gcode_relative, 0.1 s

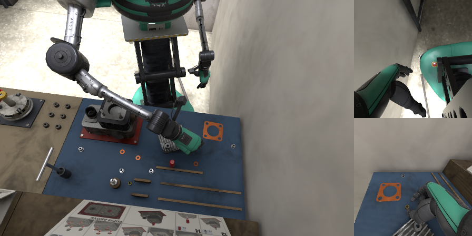R 520 60 821, -28 32 -91, 77 64 0, 11, tips 15 29 124, 15 65 125, 6 44 75, -10 40 66, -21 39 59. L 73 212 636, -60 -27 -76, -63 -43 65, 96, tips 15 12 123, 21 -106 124, 4 -106 125, -13 -107 122, -28 -104 102. Base. Camera 779 -118 1522, -46 16 -87, 23 97 6

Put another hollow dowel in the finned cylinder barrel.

T1 G91 G1 X-1.7 Y1.5 Z-6.5 A0.0 B0.0 C0.0 S11.2
